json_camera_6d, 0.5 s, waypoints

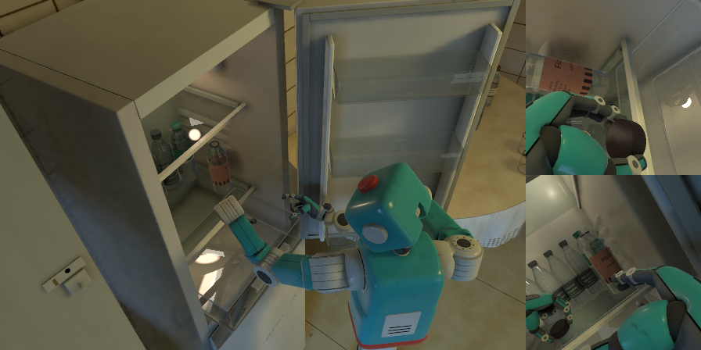R 73 92 1217, -98 16 -13, -21 -72 66, 63, tips 10 -8 81, 16 69 82, 4 70 83, -7 26 44, -14 25 40. L -96 128 1245, -15 67 73, -4 74 -68, 26, tips 10 -11 82, 16 -46 83, 4 -46 82, -6 -28 37, -14 -27 34. Camera 2143, -7 -72 -69
{"right": {"position": [0.073, 0.092, 1.217], "rotation": [-0.015, -0.670, -0.742, -0.209, -0.724, 0.658], "gripper": 0.063, "thumb": [0.010, -0.008, 0.081], "index": [0.016, 0.069, 0.082], "middle": [0.004, 0.070, 0.083], "ring": [-0.007, 0.026, 0.044], "little": [-0.014, 0.025, 0.040]}, "left": {"position": [-0.096, 0.128, 1.245], "rotation": [0.987, 0.130, 0.090, -0.036, 0.735, -0.677], "gripper": 0.026, "thumb": [0.010, -0.011, 0.082], "index": [0.016, -0.046, 0.083], "middle": [0.004, -0.046, 0.082], "ring": [-0.006, -0.028, 0.037], "little": [-0.014, -0.027, 0.034]}}

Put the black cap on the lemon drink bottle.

{"right": {"position": [0.073, 0.092, 1.217], "rotation": [-0.015, -0.670, -0.742, -0.209, -0.724, 0.658], "gripper": 0.063, "thumb": [0.010, -0.008, 0.081], "index": [0.015, 0.069, 0.082], "middle": [0.004, 0.070, 0.083], "ring": [-0.007, 0.027, 0.044], "little": [-0.013, 0.025, 0.040]}, "left": {"position": [-0.035, 0.115, 1.226], "rotation": [0.803, 0.485, -0.347, -0.592, 0.582, -0.557], "gripper": 0.010, "thumb": [0.011, -0.022, 0.080], "index": [0.015, -0.039, 0.082], "middle": [0.004, -0.041, 0.080], "ring": [-0.006, -0.028, 0.036], "little": [-0.014, -0.027, 0.034]}}
